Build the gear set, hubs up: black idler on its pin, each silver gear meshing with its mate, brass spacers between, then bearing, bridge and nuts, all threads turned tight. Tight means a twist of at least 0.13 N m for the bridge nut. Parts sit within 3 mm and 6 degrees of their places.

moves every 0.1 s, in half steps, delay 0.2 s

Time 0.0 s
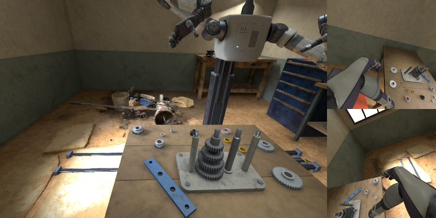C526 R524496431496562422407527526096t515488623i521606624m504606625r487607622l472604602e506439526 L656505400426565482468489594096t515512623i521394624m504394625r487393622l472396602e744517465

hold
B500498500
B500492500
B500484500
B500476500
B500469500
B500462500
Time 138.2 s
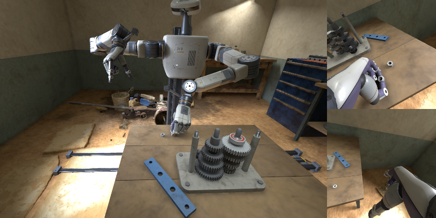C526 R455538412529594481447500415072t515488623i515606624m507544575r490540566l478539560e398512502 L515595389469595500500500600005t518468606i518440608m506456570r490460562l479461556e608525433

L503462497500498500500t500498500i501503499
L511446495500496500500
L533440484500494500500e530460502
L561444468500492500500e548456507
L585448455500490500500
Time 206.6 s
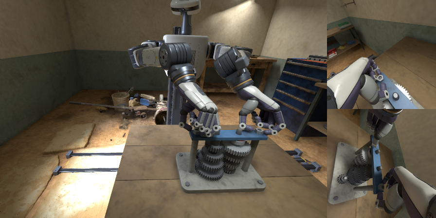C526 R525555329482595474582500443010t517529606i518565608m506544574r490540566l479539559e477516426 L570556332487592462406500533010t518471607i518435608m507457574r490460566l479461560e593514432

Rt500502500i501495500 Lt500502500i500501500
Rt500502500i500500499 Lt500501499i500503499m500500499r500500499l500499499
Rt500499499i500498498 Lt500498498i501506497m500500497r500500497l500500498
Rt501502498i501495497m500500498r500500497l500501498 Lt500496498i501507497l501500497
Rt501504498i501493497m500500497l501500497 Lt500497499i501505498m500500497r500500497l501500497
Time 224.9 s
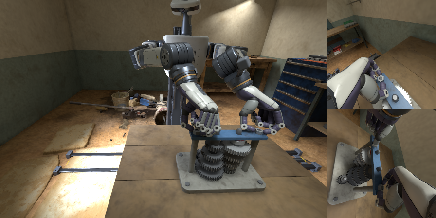C526 R526555329482595474582500443007t517531606i518563607m507543574r490540566l479539559e478517426 L570556332490592462403500526007t518469607i518437608m507456574r490460566l479461560e588514432

Ri501496501 Lt499502499i500502499
Rt500502499i500499499 Lt500500498i501504498r500500499l500500499
R498502501t500505498i500498497m500500498r500500498l500500498 Lt500497498i501506498m500500497r500500497l501500497
Rt500506498i500496497m500500497r500500497 Lt500495498i501507497
Rm500500497r500500497l501500497 Lm500500497r500500497l501499497
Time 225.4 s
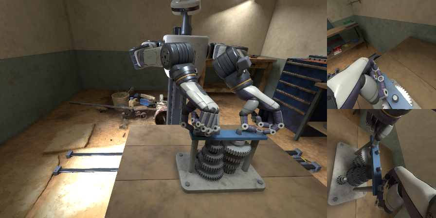C526 R526555329482595474582500443007t517529606i519560608m507543574r490540566l479539559e478517426 L570556332490592462403500526007t517469606i518439608m507456574r490460566l479461560e588513432

R498500501505512496500t501505499i501494498m500500497r500500497 L498498499500514500500t500495498i501507497m500500497r500500497l501500497
R498500501513538488500m500500497r500500497l501501497 L499498498504542499500m500500497r500500497l500500498
R498502499521562479500i501493497m500500497r500500497 L501500498506568498500m500500497r500500497l500500498
R498502499525576470500m500500497r500500497l500500498e515486500 L503500497507586496500i501508496m500500497r500500497l500500498
R498502501524584460500m500500497r500501497l500500498 L503500497508596493500
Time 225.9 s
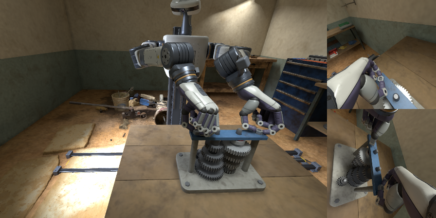C526 R526555329483596480575500434005t518532606i518561608m507543569r490540561l479539555e479516426 L570556332486592464407500537005t517467606i518439608m507456569r490460561l479461555e594514432

R496502501520586453500 L501500496509600489500t501496498m500500497r500499498l500499498e564502511
R496504501513582452500t500505498m500500497r500501498l500501498 L501500496508594483500
R499504502507564460500 L499500496507590475500e500488500
R501502502504536478500 L499498496505590465500m500499498r499499499l500499499
R500502500502512493500t500505497m500501499r500501499l500501499 L497498497500588456500
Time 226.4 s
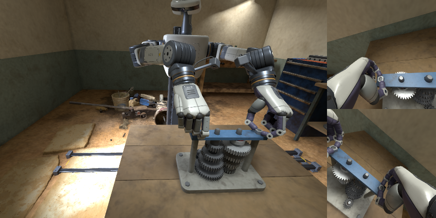C526 R526556330512599501514499401005t518532606i518561608m507543565r490541558l479540552e476515426 L570556332474596490463500593005t517468606i518440608m507456564r491459557l479460552e614515434

L497498497494590450500
L498498499485590448500r500498499l500499500
R502502499500500500500t500503498i501495498m500501500r499501499 L498496499476592453500
Rt500502498r499501500l500500501 L498496499477582463500
Rt500503498m500500501 L499498498486548479500
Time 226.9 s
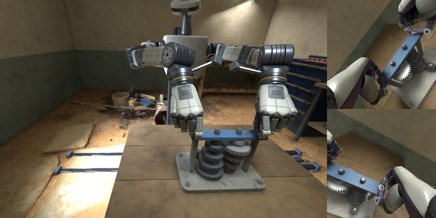C526 R526556330522598500497500400005t518532606i518561608m507544563r490542556l478541551e474517426 L571555332508600496539500592006t518468607i518440608m507455562r490458556l478459551e606513432

Ri501494498
Rt500504497i501493497
Rt500504498i501494498m500500499l501500500 L501498498500500500500
hold
Rt500505497i501493497
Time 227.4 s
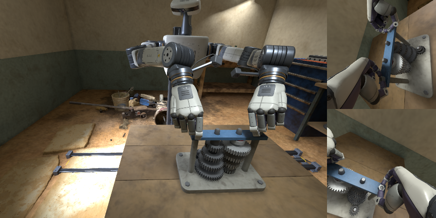C526 R526556330522598500497500400005t517532606i518561608m507545563r489543556l478542551e474517426 L571555331521596479571500571006t519468607i518441608m507455562r490457556l478458551e608515433

Rt500504498i501494497 Lt498495497i501505498
R502500499501492502500t500502499i500497499 L501500498502492501500t499498499i500502499
R502500499499484504500t500499500i500501500 L501500498506482507500t500501500i500499500
R504500499500480506500t500497501i500503500 L504500499512452521500t500503500i499497500
R502500499500482508500t500495501i500505500 L504502499521420536500t500505500i499495500e489486497
R500500500500488508500t500495501 L504504501523404550500t499505501i499494500m500501504r500502504l501502502
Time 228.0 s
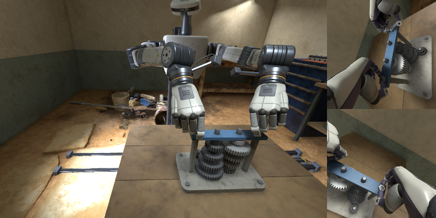C526 R526556330519598501506500400007t517531607i518562608m507545563r490543556l478542551e475517426 L571555331517598486559501580008t519470608i518439608m507455562r490457556l478458551e607514432

R498500499499496504500t500498499i499503500m500500502r500499501l500499501 L505502503517402560500t499502499m500502507r500501504l500501503
Rm500499506r500498504l500499504 L506506505507406552500t499499499m500501508r500502507l501502505
Rm500498507r500499504 L503504503499410540500m499500506l500501504e536522508
R500502500m500499507l500500502 L499504502495422526500m499500505r500500503
Rm500500505r500500502l501498503 L498500501496452516500t499500500m500500503r500500502l500500502
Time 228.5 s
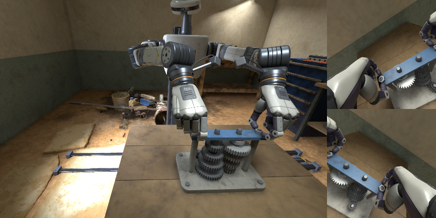C526 R527556330516599502511500401013t517527606i517567608m507543568r490541560l478540555e476516426 L571556332479598496481500598013t518473607i517433608m506456571r490459563l478460556e613516433

R498500501r500500502 Lr500500502
Rr500500502l501499503 Ll501500502
Rr500500502 Lr500500502
Rm499500501r500500502
Rl500500501
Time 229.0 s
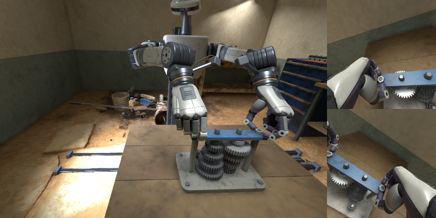C526 R526556330516599502511500401013t517527606i517567608m507543573r490541564l479539558e476516426 L570556332474596489461500592013t517473607i517433608m506457574r490459566l479461559e614517434

Rr500499501 L500500500
R502500499r500499501 L502500501
hold
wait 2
Rt500502500i500497500r500500501 Lt500498500i500503500
Rt500505500i501495500 Lt501495500i501505500
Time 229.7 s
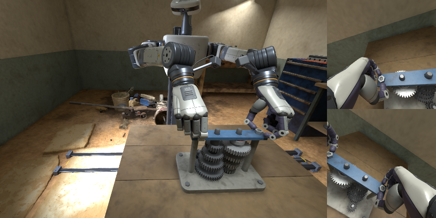C526 R526556330516599502511500401013t517527606i517567608m506543574r490540565l478539559e476516426 L571556332474596489461500592013t517473607i517433608m506457574r490459566l479461559e614517434

Ri501495500 Li501505500
Ri500495500 Lt500497500i501505500
Rt500497500i500495500 Lt499502500i500505500
Ri500494500 Li500501499
Rt501501499i501497498 Lt500497498i500504497m500500499r500500499
Rt501507498i501494496m500500498r500500497l501501498 Lt501492496i502507495m500500497r500500497l500500497
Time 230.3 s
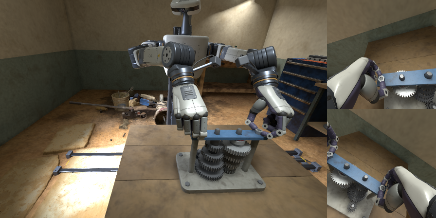C526 R526556330516599502511500401007t517529606i518560609m506543574r490540566l478539559e476516426 L571556332474596489461500592007t517470607i518440609m506457574r490459566l479461559e614517434

Rt501511496i502491494m501500497 Lt501490495i502510495
Rm501500497r500500497l501501497 Lm500500497r500500497
Rt501510496i502488494m500500497r500500497 Lt501490496i502511495m500500497r500500497l501499498
R501500502500524492500m500500497l501500498 L498500499502524493500m500500497r500500497l501499498
R499502502499556482500m500500497r500500497l500500498 L497500497504558484500m500500497r500500497l500499498
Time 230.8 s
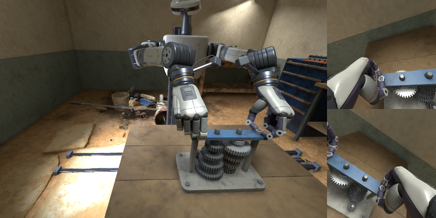C526 R526556330516599502511500401004t518532606i518560608m507543571r490540563l479540556e476516426 L571556332474596489461500592005t518468606i519440607m507456570r490459563l479460556e614517434

R499502502497580476500t501510495m500500497l500500498e482498501 L497500497504578472500
R501502502495588476500m500500497r500501497l500500498 L495498497501582460500i501511494m500500497r500499497l500500498
R501502502495570483500 L495498497498562463500
R501502502498536492500m500501497r500501498l500501498 L498500499498532480500m500500497r500499498l500499498
hold
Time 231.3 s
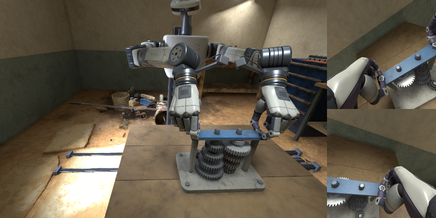C526 R527556330528595489464500407004t517532606i518560609m507543566r490541559l479540553e473516426 L571556332489599500506500600005t518468607i519440608m507456566r490459559l479459553e609516433

R500502500500502500500 Lt500490494m500499498r499499498l500499499
Rm500501499r500501499l500501499
hold
R502502499502498499500t502507496i502491495 L500500500500498500500t500493496i501508496r500499500
R502500499502490501500t501502499i501497499m500499500 L500500500502492506500t500498499i500503499r501500500
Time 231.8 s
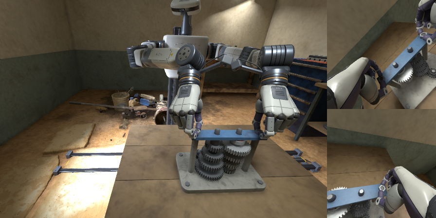C526 R527556330529594483450500414005t516532607i518560609m507544563r490542557l478541551e474516426 L571556332498600500520500598005t519468607i519440608m507456563r490458556l478458551e607515432

R503500497503480503500t500499500i500501500r500499501l500499501 L500500500503486510500t500501500i500499500
R503500497502470506500t499496500i499503500 L500500500501484512500t500504500i500496500
R501500498502468506500t499494500i499507500m500500501 L500502500501486510500t500506500i500494500m500500501r499500501l500500501
R499500498501480504500t500494500i499507499m500499506r500499504l500500502 L502502499t499505500i499494500m500501505r500502503l500500503
Rt501498500i499506499m500500507l501499505 Lt499501500i499497500m500502507r500502506l500502505
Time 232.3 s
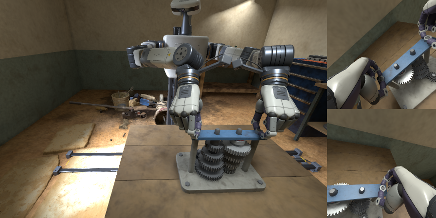C526 R527556330528595488461500408007t516531607i518562609m507544563r490541557l478541552e474517426 L571556332492600501512500599008t518470607i519439608m507455562r491458556l478458551e608516433

Ri500501499m500500506 Lm500501507r500501504l501503504
R500500500500500500500t501502500m500500505r500500502l500500503 Li499500500m500500506r500500503l501502503
Rt501501500i500498500m500500504r500500502l500500502 Lm500499504r500500502l501501503
Rm500500503r500500505l501499503 Lt500498500i500502500m500499503r500500504l500500503
Rt501504500i501495500 Lt500495500i501505500
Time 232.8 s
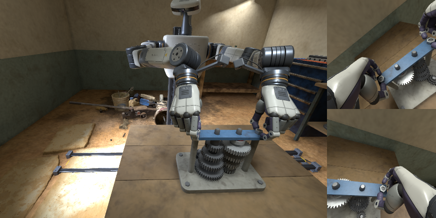C526 R527556330528596491470500405014t517527606i517568608m507543571r490540562l478540557e473517426 L571556332490599501509500600013t518473607i518433608m507457571r490460562l479461556e609516433

Li501505500
Ri500495500 Li500505500
Rt500502500i500495500 Lt500503500i500505500
Rt500502500i501495500 Lt500503499i501505500
Rt500498500i500499500 Lt500496497i501505497m500500499
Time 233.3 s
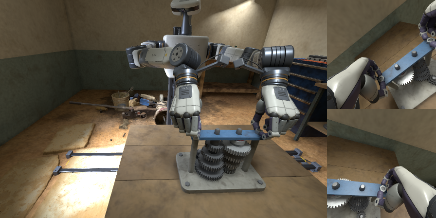C526 R527556330528596491470500405007t518531607i518562608m507543574r490540566l479539560e473517426 L571556332490599501509500600007t517469607i518439608m507456574r490460566l478461559e609516433

Rt501507496i502492496m500500499r500500498l500500499 Lt501486494i502512492m500500497r500500497l500500498
Rt502516491i503485490m500500497r500500497l500500497 Lt502479489i504518486l501500497
Rt502522488i504481487 Lt503479489i505520486m500500497r500500497
Rt502521488m500500497r500500497l501500497 Lt503478488i505522485m500500497r500500497l501499497
R500500500499512498500t502523487i504478486m500500497r500500497 L500500500500508494500m500500497
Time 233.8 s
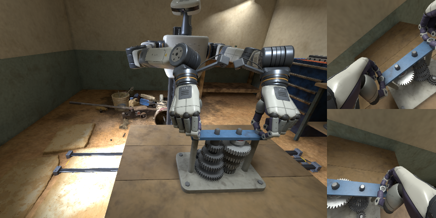C526 R527556330528596491470500405005t518532606i519559608m507543572r490540564l479539558e473517426 L571556332490599501509500600005t517468606i518440608m507456571r490460563l479461557e609516433

R499502502498530494500i505478485m500500497r500500497l501501498 L500500500497524482500m500500497r500500497l500500498
R499502502498544492500m500500497r500500497l500500498e512492499 L499500498495538474500i505522484m500500497r500500497l500500498
R498502501498550492500 L499500498492542473500
R498502501496552495500t505522486m500500497r500500497l500500498 L498498499491542476500t500478487m500500497r499499498l500499498
R496504501497552497500 L498498499491544476500
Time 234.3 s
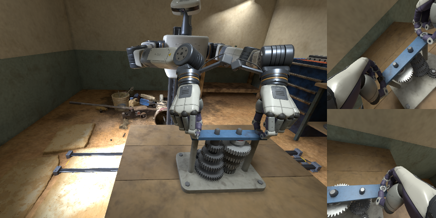C526 R528555330529594483450500413004t515533606i518560609m507544567r491540560l479539554e476516426 L571556332502600499527500596005t520468607i518441609m507456566r491460559l479460554e606515432

R496504501497552497500 L498498499489546478500
R494504502497552497500t509521487i505477482m500501498r499501499l500501499 L498498499488546481500t497478485m500499498r500499499l500499499
R494504502497540497500 L498498501490534486500
R492504502499522498500
R493502506t505519488i505479483m500501499r500501499l500501499 L500500500498506499500i505523483r500499499l500500499
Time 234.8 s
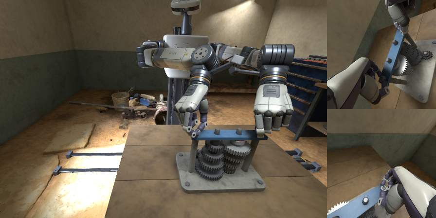C526 R528555329522592468418500442003t513534606i519560610m507544564r490541557l479540552e488515426 L572555331519597486560500580006t524468607i518440609m507455563r490459557l478459552e607515432

hold
Rt501519488i504480485r500502499l500501499
R494502508502498499500t500513493i503485490r500501500 L500500500500498500500t497484491i504517489
R499500511502490501500t497496503i501498499r500499500 L500500500503490503500t498495498i501506497
R497500511502476501500t497490505i500504501l500499501 L500500500507478508500t500501500i500499500
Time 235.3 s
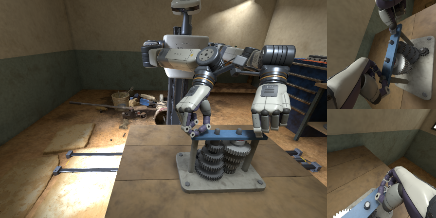C526 R527556328520592467415500447000t523544601i519555608m507545563r490542556l478541551e490515426 L572555331519597484564500577006t525468607i518441609m507455562r490458556l478458551e608516432

R496502509505450503500t496487504i499508500m500500501r500499501e430502497 L499502502512456521500t500504500i500496500
R495504506508426506500t495484504i498511499m500499504r500499502l501499502e418502503 L499502502515438531500t499506500i499493500m500500501r500500501l500500501
R495506504507412510500t493483504m500499506r500501504l501498503 L501502502514438533500t496506501i499491499m500501505r500501502l500500503
R496504501505418511500t492485503i499504500m500500506r500499505l501499505 L502502501510450528500t495501500m500501506r500502506l500501503e511498503
R499500498502448508500t497495501m500500506l500499503 L502502501505472517500t495499499i500497499m500500506r500501504l501502505
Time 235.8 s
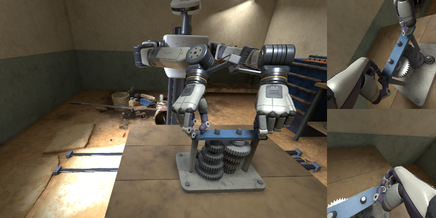C526 R527556330527594481442501419009t521530606i518565608m507545565r490540558l478540552e476516426 L571555332506600497534500594013t524473607i518436609m507455563r490458556l478458551e606515432

Rt498501500i500499500m500499505r500500502l500500502 Lt497498499i500501500m499500506l501501503
Rt499504499r500500502l500500502 L502500499501498502500i500502500m499501505r500500502
R500502500500500500500t500504499m500500502r500500502 Lt499499500i500502500l500500502
R498502499r500500502 Lm500500502r500500502
Rt501501500i500499500r500500502l501500502 Li500502500r500500504l501501503
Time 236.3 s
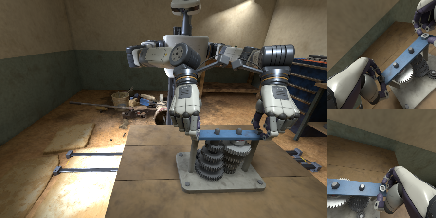C526 R527556330527596491469500405016t516524607i517567608m507544573r490540563l478539557e473516426 L571556332496600501517500599014t518473606i517432608m506456572r490459561l478460556e607515432

Rt501504500i500495500 Lt500496500i501505500l501501502
Li501505500
R500500500t501504500i501495500 Lt500496500i501505500
Ri501495500 Li501505500
Rt501502500i501495500 Lt499503500i500505500
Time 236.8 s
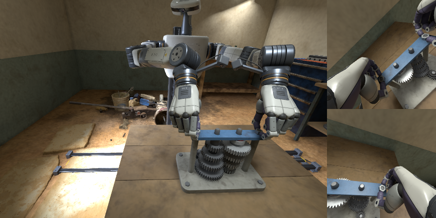C526 R527556330527596491469500405009t517529606i518563608m507544574r490540566l479539559e473516426 L571556332496600501517500599008t518470607i518437608m506456574r490459566l479461559e607515432

Rt500502499i500496498 Lt500502499i500501499
Rt501511494i502489492m500500497r500501498l500500498 L500502500t501491495i501509494m500500498r500500498l500500499
Rt502519489i504482487r500500497l500500497 Lt502482491i503516489m500500497r500500497l500500497
Rt502520488i504481486m500500497 Lt503479489i505520486m500500497
Rt503522487i505478485m500500497r500500497l501501497 Lt502480489i504520486m500500497r500500497l501499497
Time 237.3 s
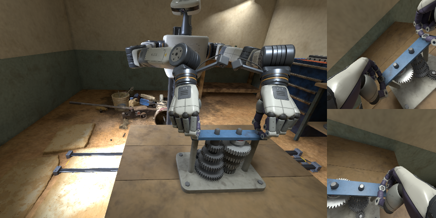C526 R527556330527596491469500405005t518532606i518560608m507544573r490540565l479539559e473516426 L571556332496600501517500598006t518469606i518440608m506456574r490459566l479461559e607515432

R500500500499514496500m500500497r500500497 L498500501497514490500t502479488i504522485m500500497r500500497
R500500500498538492500m500500497l501501498 L498500499494534479500m500500497r500500497l501499498
R501502502495558491500m500500497r500500497l500500498 L498500499489550470500m500500497r500500497l500500498
R501502502496564493500 L498498499487554470500
R500502500496558495500i505477484m500500497r499501497l500500498 L498498499486556473500m500500497r500499497l500500498
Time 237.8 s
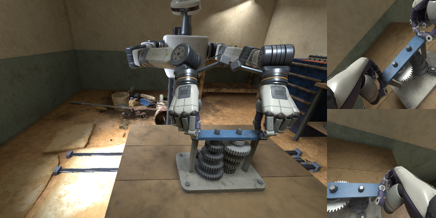C526 R527556330529595485454500411004t516533606i518560609m507544568r491540560l479540554e475516426 L572555332505600498532500595004t520467606i518440609m506456568r490459560l479460555e606515432

R500502500496548495500e545494497 L498498499485558475500
R498502501497532497500 L498498499487544483500m500500497l500499498
Ri505477483m500501498r500501499l500501499 L498500499493522492500i505523483m500499498r499499498
L498500499498508499500
Lt495479487r499499499l500499499
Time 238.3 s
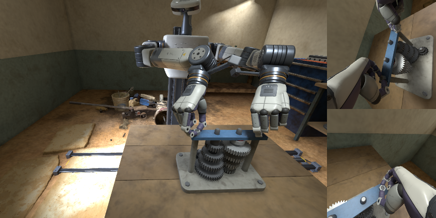C526 R527555330524593471424500435004t514533606i518560610m507544564r490541557l479540552e483515426 L572555331521596482567500574005t524468607i518440609m506456564r491459557l479460552e608516432

Rr500501499l500501499
R498504501502500499500t505515492i503482489 L498500501500498500500t497484492i504517489r500499500
R496502501502490499500t502505498i501494497l500500501 L498502501503490503500t498495498i501506497r501500500
R496502499502474501500t500499500i500501500r500499501l500499501 L498502501507478508500t500501500i500499500r500501500l500501501
R496502499506442507500t499496501i499504500 L498502501515450523500t501504500i500497500
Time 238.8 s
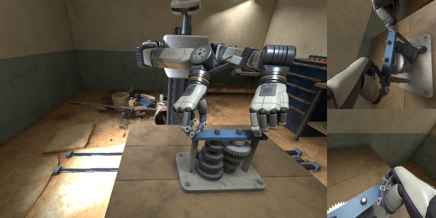C526 R527555330523593471423500436005t514533606i519560610m507545563r490542556l478542551e483515426 L572555331521596480569500573005t524468607i518440609m506455563r490458556l478458551e608516433

R495502497509414510500t499494501i499507500m500500501e443504504 L499502502521424536500t500506500i499493499m500500501r500500501
R497502497508402514500t501493500i499508499m500499505r500498503l501499504 L501502502520416546500t497507501i499492499m500501505r500501502l501501504
R499502496506404519500t502493500i499506499m500499506r500499506l501499503e484494501 L502502499512420549500t495502500i499495499m500500506r500501506l501501503
R505500496502410529500t503495500i499503499m500500506r500500504 L506504500505420546500t495499499i500499499m500500506r500501504l501501506
R505498494499414538500t503499500i499501499m499499507r500500506l500499505 L507504502499414540500t497498499i500501499m500500506
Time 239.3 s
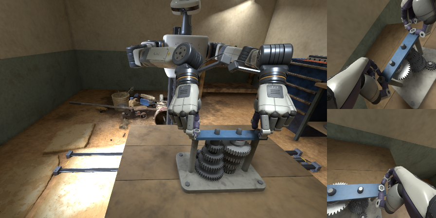C526 R526556330526596493474501403014t515526606i518567608m507544566r490540559l478540554e473516426 L570555332498600500521501598016t522475607i517432608m506456566r490459558l478460553e608516433

R505498496493422540500t501504499i500496498r500500504 L501504504494410531500t498499500r500500502l500500504
R502498499488434537500t501511497i502490497m500499500r500501500l501500501 L497502503492408523500i500501500l500500502e498498501
R500500500489452528500t499502500i500499500m500500501r500500501l501500501 L497500503492424517500m500500501r500500502
R498502501494476516500t500506499i501495499m500501499r500500499l500500499 L496500501495456510500m500500501r500500502
R499502498t500497501i499504502m500501502r500500502l500500501 L501500498r500500502
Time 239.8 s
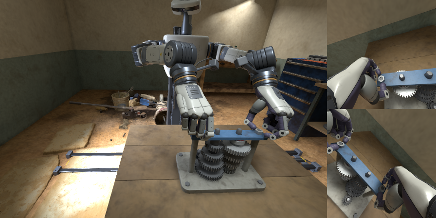C526 R526556330497600498540500408008t518530605i518563606m506543572r490540564l479539558e481514426 L570556333474595483447500585013t518473606i517433608m506456573r490460563l478461559e612518433

Rt500497501l500500501 Lr500500502
R500500500500500500500
R500500500
hold
hold
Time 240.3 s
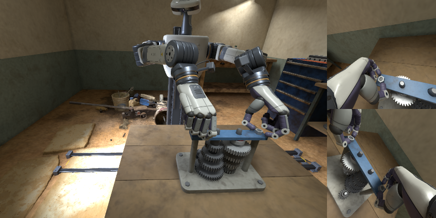C526 R526556330492600496546500411012t517528606i517566607m506544574r490540566l479539559e481514426 L570556332474594479437500578013t517473607i517433608m506456574r490460566l478461559e611518433

R502500501501504498500t500505500i500496501 L501500502t500495500i501505500
R502500501501508496500 L501502502502500499500
Ri500495500 Li500505500
Rt500499500i501494500 Li500505500
Rt500497500i501494500 Li501505500
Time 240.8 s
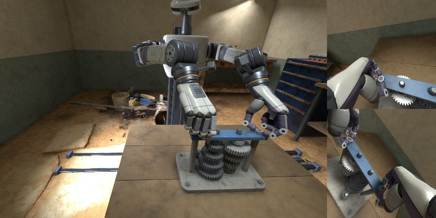C526 R526556330494600497543500409007t517531607i518563608m506544574r490540566l479539560e481514426 L570556333474594479438500578007t518469607i518438608m506456574r490460566l478461559e611518433

Rt500498499i500499499 Lt500499498i501504498
Rt501508496i501493495m500500499r500500498l500500499 Lt501490494i502511493m500500497r500500498l501500498
R498502501501504498500t502517492i503486490m500500497r500500497l501500497 L500500500500502500500t502481489i503517488r500500497
R498500501505520488500t503521489i505481487 L500500500501522496500t502480488i504518487m500500497r500500497l501500497
R498500501508536477500m500500497r500500497l501501497 L499498498504542493500t502478487i504521486m500500497r500500497
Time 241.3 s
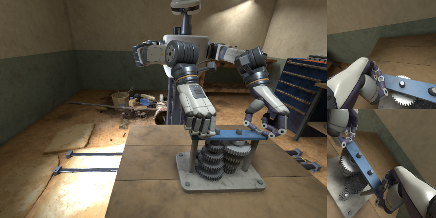C526 R526556330495600497542500409005t517531605i518560607m506544573r490540564l479539558e481514426 L570556332474594480438500578005t518468606i518440608m506456572r490460564l479461558e611518433

R498502501510546470500t504521488i505478486m500500497r500500497e476500503 L499498498505554490500m500500497r500500497l500500498
R498502501508548469500i505478485m500500497l500500498 L499500498505556488500m500500497r500500497l500500498
R496504501504550472500t506522487m500500497r499500497l500500498 L497500497503552489500m500500497r500500497l500500498
R498504501502550479500 L497500497504544491500
R498504501500534487500m500500497r500501497l500501498 L498500499502528493500m500500497r500499498l500499498
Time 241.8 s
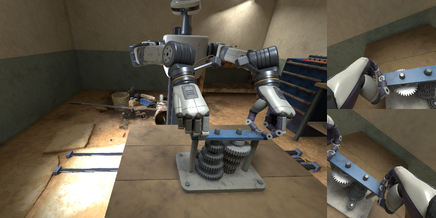C526 R527555330518598501506500400005t513532607i519560609m506544568r490540560l479540554e475515426 L571556332477597494474500597005t522468607i518440608m506456567r490460560l479461554e613518434

hold
Rt510522486m500500497r500501498l500501498
Lt497477485m500499498r499499498l500499498
hold
Rt506512494i502487493 Lt497488493i502512494m500500499r500499500l500500499
Rt499500500i500499500m500500501l500500501 Lt500501500i500501500m500501501r501501501l500501501
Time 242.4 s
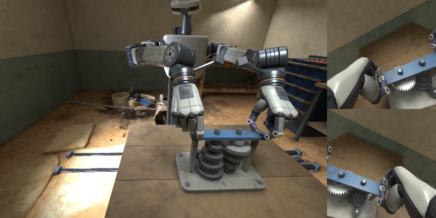C526 R527555330524597498492500400005t511533607i519561609m506544564r490541557l478541551e473515426 L571556332479598497486500599005t523468607i518440608m506455563r490458556l478459551e612518433

R498496499t500498500i500502500r500500501 L498492501t500502500i500498500
R498484499t499495501i499505500 L498480501t501505502i500496500
R498470499t500489500i498512499m500500503r500500502l500500501 L500468500500502500500t497510499i499490499m500500503r500501502l501500502
R500458500500496500500t501485500i497516499m500499506r500499504l500500502 L501460502500504500500t494512498i498485499m500500506l501500503
R496452507500488500500t504490500i498511499m500500506l501497503 L509454508500510500500t494510499m500501507r499499505l500501503
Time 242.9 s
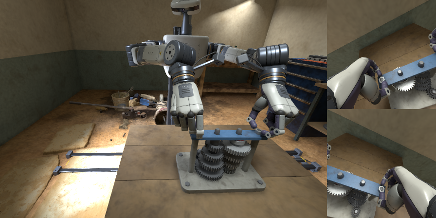C526 R526553330523597498491500400013t511527607i518567609m506544565r490541558l478541553e473514426 L570552332479598497487500599014t523474608i518434608m506456564r491460558l478460552e612516433

R482448518500480500500t504496499m500500506l501498504 L521448521500518500500t497505500i499494500m500500506r499500504l501502503
R460454535500474500500r500500502l500500502 L538452539500524500500t499502500m500500504r500501503l501502503e570488517
R440460551500470500500t502500500r500500502l500500502 L553462560501526502500r500501503e596498528
R427468565500468500500m500500501r500500502l500500502 L565470573501528502500t499500500m500500502e607504540
R422474568500468500500r500500502l501499502e394504537 L570476577500528500500t499500500l500499501
